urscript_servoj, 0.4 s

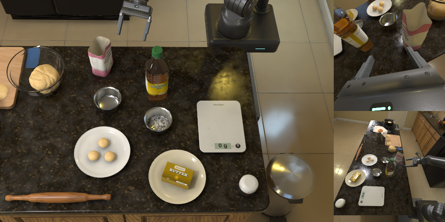R joints 41 10 -41 123 78 54 63, 300 -467 1048, 77 -23 -60, -29 -96 0, 94. Camera 1320 -388 2213, -50 4 -86, 2 100 3
servoj([0.7177, 0.1692, -0.7214, 2.1489, 1.3556, 0.9441, 1.1031])
rq_move(38)

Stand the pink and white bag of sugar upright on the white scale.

servoj([0.7469, 0.2145, -0.7299, 2.0977, 1.3594, 0.9848, 1.1105])
